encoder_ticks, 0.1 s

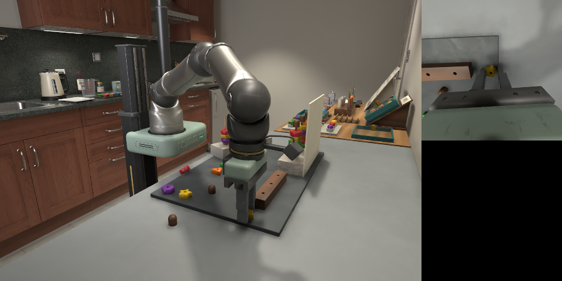R joints 27 65 -31 48 29 73 -52, 588 -446 24, 0 0 -100, 2 -100 1, 27. Torso joints 501. Base. Camera 761 -892 314, -47 84 -28, 87 49 -2
2359,2791,1696,2590,2380,2874,1458,27,501,0,0,2048

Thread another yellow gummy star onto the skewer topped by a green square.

2346,2759,1695,2621,2372,2876,1450,26,502,0,0,2048
